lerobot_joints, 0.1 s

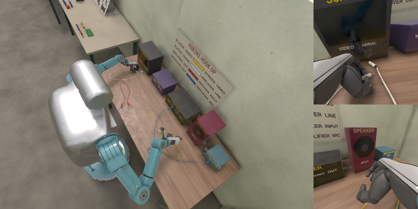R joints 11 50 -21 128 11 -67 105, 500 -277 116, 46 45 -76, 70 -71 0, 15, tips 17 25 106, 17 68 108, 6 44 74. L joints 34 40 -7 51 79 -49 -13, 581 458 -4, 15 -51 -85, -97 -25 -2, 0, tips 18 -34 106, 19 -55 107, 6 -44 71. Torso joints 291. Base. Camera 78 -458 1196, 35 37 -86, 85 -51 13
{"right_j1.pos": 11.5, "right_j2.pos": 50.4, "right_j3.pos": -20.7, "right_j4.pos": 127.8, "right_j5.pos": 10.6, "right_j6.pos": -66.6, "right_j7.pos": 104.9, "right_grip.pos": 16, "right_thumb_x.pos": 17.2, "right_thumb_y.pos": 25.4, "right_thumb_z.pos": 106.2, "right_index_x.pos": 17.5, "right_index_y.pos": 67.7, "right_index_z.pos": 107.9, "right_middle_x.pos": 6.3, "right_middle_y.pos": 43.8, "right_middle_z.pos": 73.9, "left_j1.pos": 34.3, "left_j2.pos": 40.1, "left_j3.pos": -6.6, "left_j4.pos": 50.7, "left_j5.pos": 78.6, "left_j6.pos": -48.6, "left_j7.pos": -12.7, "left_grip.pos": 0, "left_thumb_x.pos": 18.5, "left_thumb_y.pos": -34.5, "left_thumb_z.pos": 105.6, "left_index_x.pos": 18.9, "left_index_y.pos": -54.9, "left_index_z.pos": 107.4, "left_middle_x.pos": 6.5, "left_middle_y.pos": -43.8, "left_middle_z.pos": 71.2, "t1.pos": 291.2, "forward.pos": 0.0, "left.pos": 0.0, "turn_left.pos": 0.0}

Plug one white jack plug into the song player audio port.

{"right_j1.pos": 11.3, "right_j2.pos": 50.5, "right_j3.pos": -20.6, "right_j4.pos": 127.9, "right_j5.pos": 10.5, "right_j6.pos": -66.6, "right_j7.pos": 105.0, "right_grip.pos": 16, "right_thumb_x.pos": 17.1, "right_thumb_y.pos": 26.1, "right_thumb_z.pos": 107.0, "right_index_x.pos": 17.5, "right_index_y.pos": 67.9, "right_index_z.pos": 108.0, "right_middle_x.pos": 6.3, "right_middle_y.pos": 43.9, "right_middle_z.pos": 73.9, "left_j1.pos": 30.4, "left_j2.pos": 42.2, "left_j3.pos": -5.7, "left_j4.pos": 57.4, "left_j5.pos": 78.1, "left_j6.pos": -48.8, "left_j7.pos": -8.2, "left_grip.pos": 0, "left_thumb_x.pos": 18.4, "left_thumb_y.pos": -37.5, "left_thumb_z.pos": 104.6, "left_index_x.pos": 19.9, "left_index_y.pos": -50.9, "left_index_z.pos": 106.4, "left_middle_x.pos": 6.5, "left_middle_y.pos": -43.7, "left_middle_z.pos": 68.8, "t1.pos": 291.1, "forward.pos": 0.0, "left.pos": 0.0, "turn_left.pos": 0.0}
